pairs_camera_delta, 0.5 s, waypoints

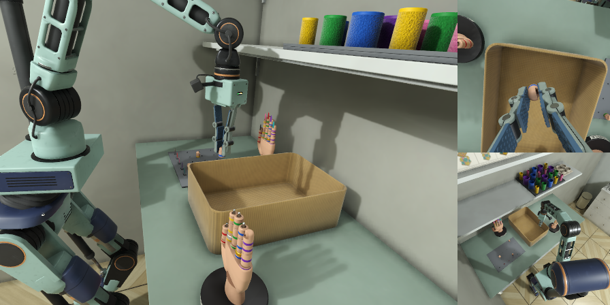R -16 -17 718, -6 92 39, -70 -32 64, 17. Base. Camera 531, 6 -92 -39

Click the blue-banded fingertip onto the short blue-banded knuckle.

position x=+26 y=+41 z=-102 rotation rx=+2.4 ry=-33.8 rz=-14.2 grip=-17 | base forward=+0 left=+0 turn_left=+0.0
